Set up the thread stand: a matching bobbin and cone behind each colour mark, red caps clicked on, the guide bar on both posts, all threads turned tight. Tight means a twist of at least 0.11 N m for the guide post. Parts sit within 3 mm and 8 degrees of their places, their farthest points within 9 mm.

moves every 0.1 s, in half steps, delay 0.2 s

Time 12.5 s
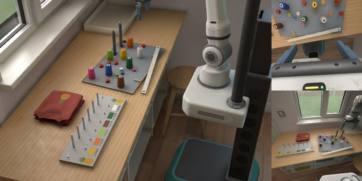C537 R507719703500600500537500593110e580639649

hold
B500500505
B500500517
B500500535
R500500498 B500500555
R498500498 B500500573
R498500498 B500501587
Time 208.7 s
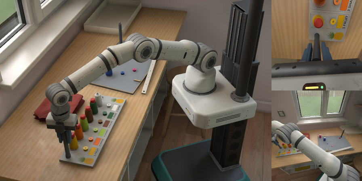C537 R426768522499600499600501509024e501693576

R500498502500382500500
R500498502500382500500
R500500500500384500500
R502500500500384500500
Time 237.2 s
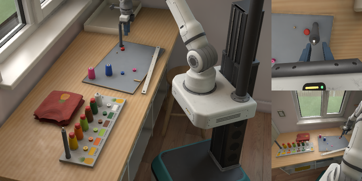C537 R483769747500600500528500596031e532665683

hold
hold
R498500500
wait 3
R490500503498498500500
R479502507
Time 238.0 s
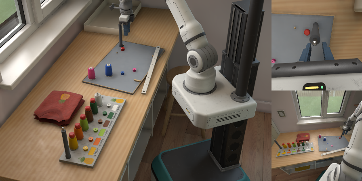C537 R482769747500600500528500596031e532665683

R469504508
R467504508
R467502510
R471502508
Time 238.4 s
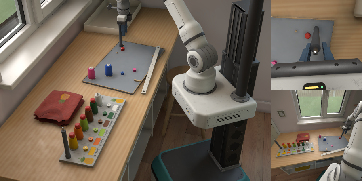C537 R477770749500600500527500596031e529668685

R482500505
R492500503
R498500502
hold
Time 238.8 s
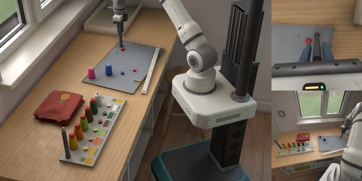C537 R473770750500600500527500596031e526671686

R500500500500500500484
hold
R498500500
hold
hold
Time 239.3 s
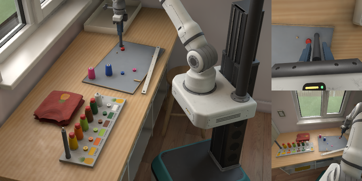C537 R473770750500600499527500596025e526671686

hold
hold
R500500500500500500496
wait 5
R500476496502492500500
R499454492502484500500
R495444480502474500500
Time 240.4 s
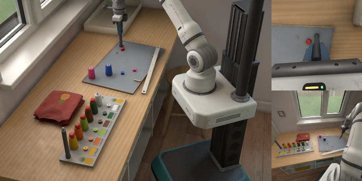C537 R473770750500600499527500596017e526670685

R492456469500468500500
R489466461500464498500
R487474453500462498500
R488482449498460500500
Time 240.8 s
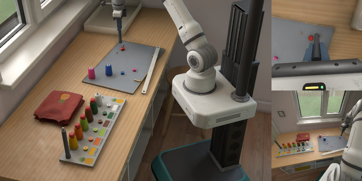C537 R471760745500600501508499600017e528665680

R488486445498460500500
R492488445500460500500
R492488443500460500500
R492488443500462500500
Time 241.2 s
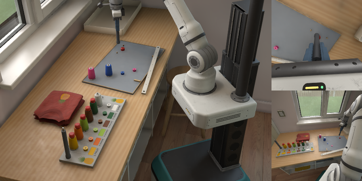C537 R469756735500600500479500598017e529660673

R492488443498462500500
R494488443498460500500
R496488444500460500500
R496488444500460500500
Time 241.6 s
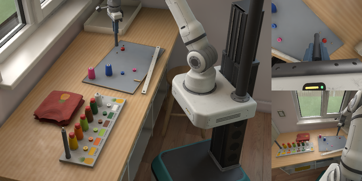C537 R467754723500600500453500588017e531656666

R494488443500460500500
R494488443500460500500
R494488443500462500500
R494488443498462500500
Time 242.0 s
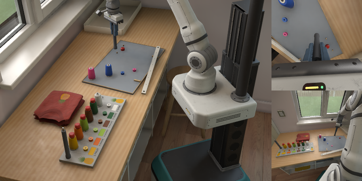C537 R466752711500600501429499571017e533651659

R494488443498460500500
R494488443500460500500
R494490443500460500500
R492490443500460500500
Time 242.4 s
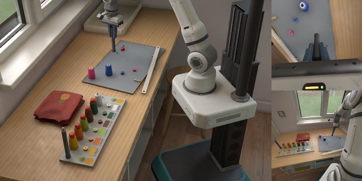C537 R465750699500600500412500548017e535648653

R492492443498460500500
R492492443498462500500
R492494443500462500500
R492494443500460500500
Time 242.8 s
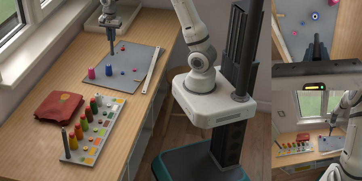C537 R464748688500600500402500521017e537646648

R492494441500460500500
R492498443498460500500
R492500443500460500500
R492502443500460500500
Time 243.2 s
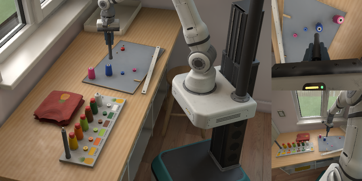C537 R462747676500600500400500493017e538645643

R492504441500462500500
R492506443498462500500
R492506443498460500500
R494508443500460500500
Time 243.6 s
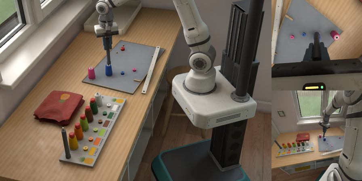C537 R460747664500600500406500465017e538644639

R494510443500460500500
R492514445500460500500
R492514445498460500500
R492516445498462500500
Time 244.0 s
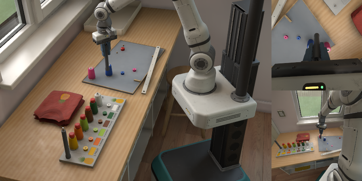C537 R459749652500600500420500440017e537644635

R494516445500462500500
R494520445500460500500
R492520445500460500500
R492522447498460500500
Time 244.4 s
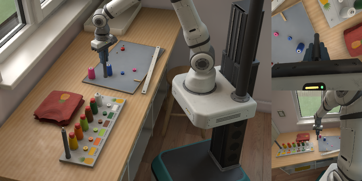C537 R457753641500600500440500420017e535645632

R492522447498460500500
R494524449500462502500
R493526453500464502500
R495528458500474500500
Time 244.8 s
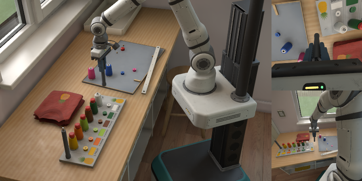C537 R456758630500600500466500406017e532646628

R495526464498486500500
R498518478
R501506492500498500500
hold
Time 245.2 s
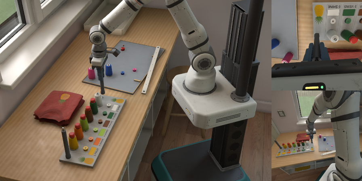C537 R455763621500600499481499402017e528648626

hold
R498502502
R496506504
R496508502
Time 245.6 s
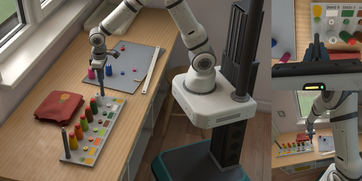C537 R455764621500600500482500402017e528648625

R498508500
R500508500
R502510500
R500510500
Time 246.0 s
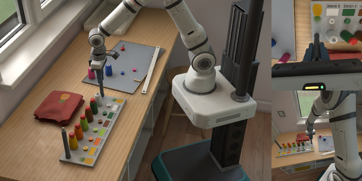C537 R454765621500600500482500402017e527649625

R500510500
hold
hold
hold
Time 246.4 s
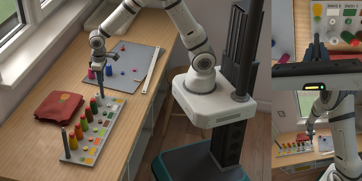C537 R454767621499600500482500402017e526649625

R500502500500546498500
R500502500498592498500
R500502500498616498500
R500502500498618498500
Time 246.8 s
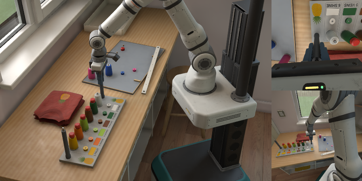C537 R454767621500600500462500407017e526649625

R500502500496618500500
R500502500496618500500
R498502500496618500500
R498502500496618502500
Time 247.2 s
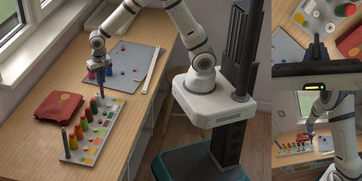C537 R454767622500600500406500466017e526649625

R498502500496618502500
R498502500496612502500
R498502500496586504500
R498502500496560504500
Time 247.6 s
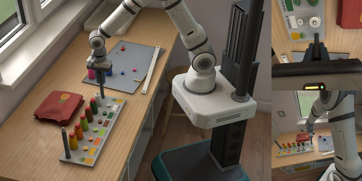C537 R454767622500600500411500546017e526649625

R498502500496544504500
R498502500498540504500
R498502500498538504500
R498502500498544504500
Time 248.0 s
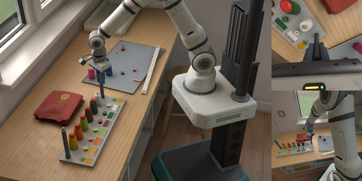C537 R454767621501600500438500579017e526649625

R498502500498570504500
R498502500498598504500
R498502500498614506500
R498502500500618506500
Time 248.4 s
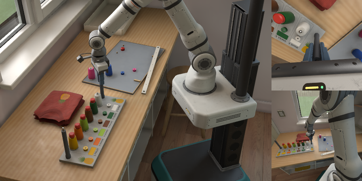C537 R454767621501600500475500597017e526649625

R498502502500618504500
R498502502500618504500
R498502502502618504500
R498502502502618504500
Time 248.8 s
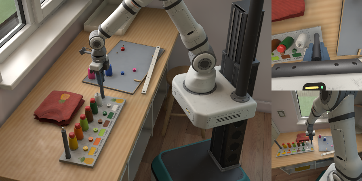C537 R454767621500600500555500584017e526649625

R498502502502618502500
R498500502502618502500
R498500502502618502500
R498500502502618502500
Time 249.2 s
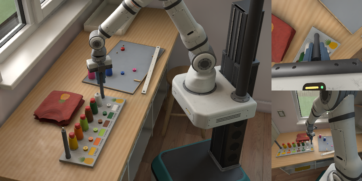C537 R454767621500600500599500515017e526649625

R498500502502618502500
R500500502502616500500
R500500502502616500500
R500500502502610500500
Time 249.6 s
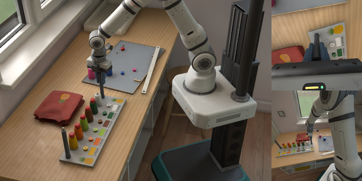C537 R454767621500600500578500437017e526649625

R500500502502572500500
hold
hold
hold
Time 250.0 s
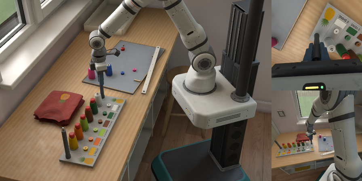C537 R454767621500600500526500403017e526649625

R500500502502500500510
R500500502502500500507
hold
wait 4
R500500500
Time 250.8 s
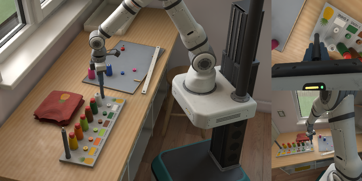C537 R454767622500600500526500403022e526649625

R500500498500474500500
R500500500500430500500
R500500502500398500500
R500500500500386500500
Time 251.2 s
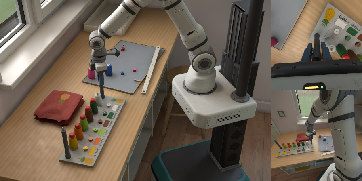C537 R454768622500600500546500411024e526649625

R500500500500384500500
R500500500500382500500
R500498500500382500500
R500498500500384500500
